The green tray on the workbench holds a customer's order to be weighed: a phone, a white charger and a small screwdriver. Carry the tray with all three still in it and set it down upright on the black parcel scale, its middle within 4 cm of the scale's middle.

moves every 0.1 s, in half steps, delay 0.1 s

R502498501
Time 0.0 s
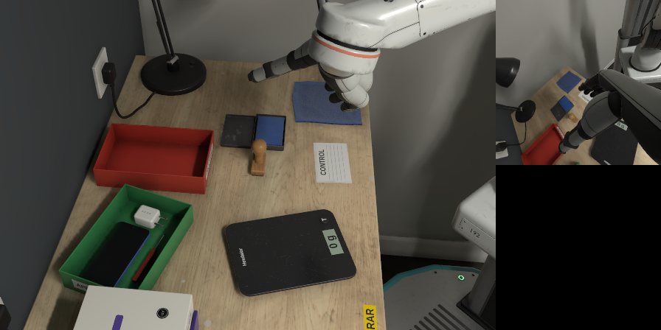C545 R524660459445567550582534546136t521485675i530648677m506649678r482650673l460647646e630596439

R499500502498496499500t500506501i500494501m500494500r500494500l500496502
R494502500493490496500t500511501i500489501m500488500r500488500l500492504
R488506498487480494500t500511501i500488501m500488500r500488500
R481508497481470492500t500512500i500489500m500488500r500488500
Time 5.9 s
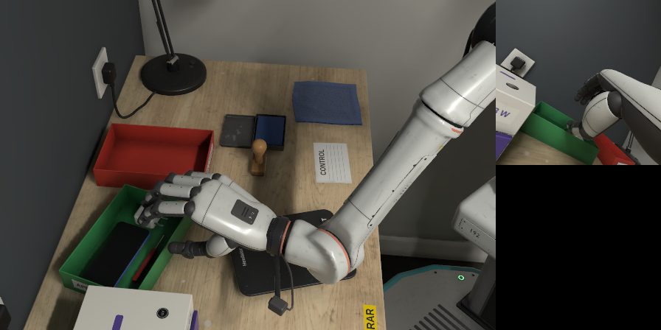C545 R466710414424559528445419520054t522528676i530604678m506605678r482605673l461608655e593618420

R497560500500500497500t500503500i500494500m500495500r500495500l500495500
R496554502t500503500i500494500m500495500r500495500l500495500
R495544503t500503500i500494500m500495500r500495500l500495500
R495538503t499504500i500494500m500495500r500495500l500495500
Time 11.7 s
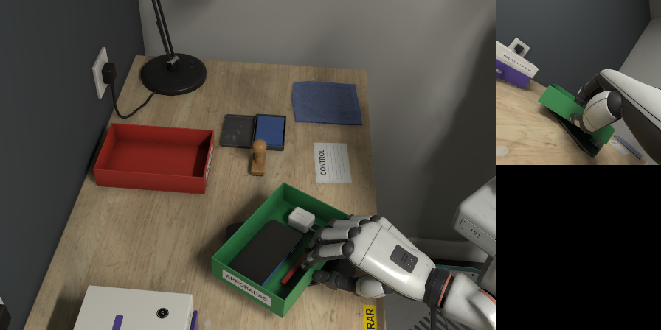C545 R531721403435565540445424534008t522547676i530579677m506574677r482577673l461582654e619610404

hold
R502498501500500500500
hold
R502498501503500500500i499492497m500499499r501498499
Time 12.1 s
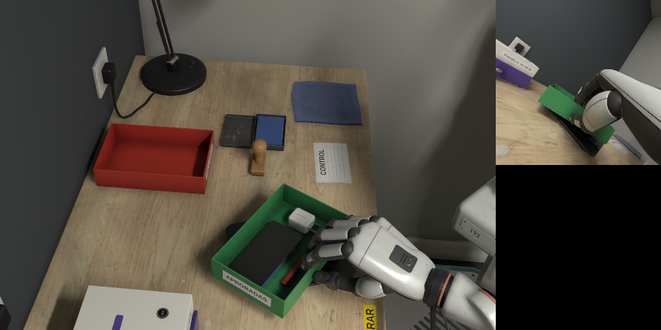C545 R531721403436566540444425535008t522547676i530579677m506574677r482577673l461582654e619610404

R500500500
R498506499504500501500
R500512500
R502512501
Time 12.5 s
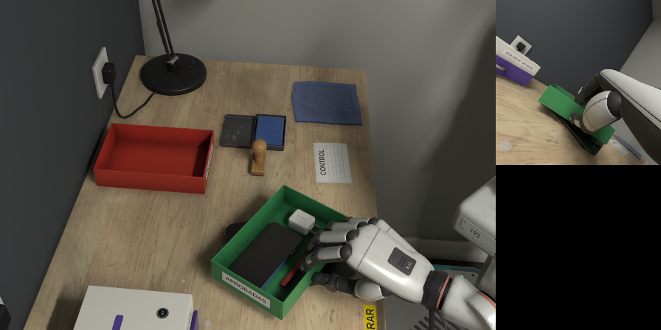C545 R531722403437565541444424533009t522547676i529579678m506575677r483577672l461582654e618610403

R502510501
R500506500
hold
R502500501
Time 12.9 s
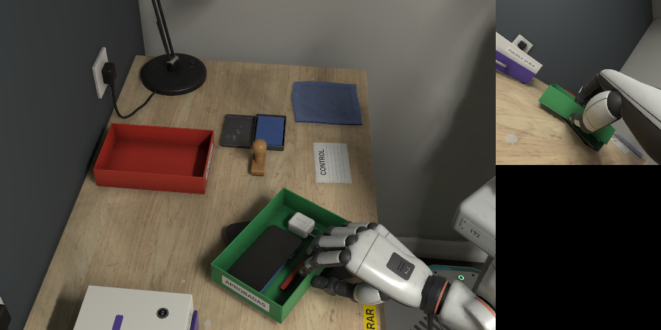C545 R531724403436565541444424533008t522547676i529580678m506575677r483577672l461582654e617612401

hold
hold
R500498503500500500500t499511497i500492498
Rt500503499i500497499m500499500r500499500
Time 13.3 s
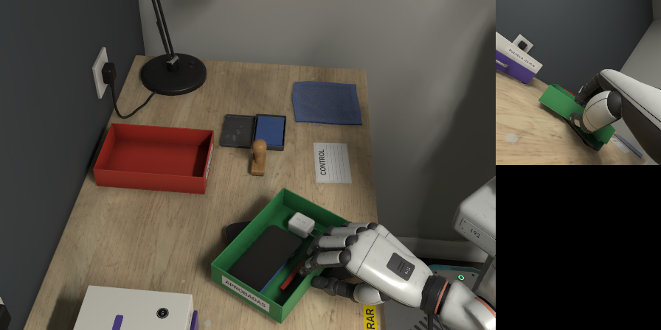C545 R531725403437565541444424533008t522548676i529580678m506575677r483577673l461582654e617612401

R500496503t500499500i500501500m500501500r500501500l500501500
R500494503t500499500m500502500r500502500l500502500
R500490503t500498500i500502500m500502500r500502500l500503500
R500486503t500498500i500502500m500503500r500503500l500503500
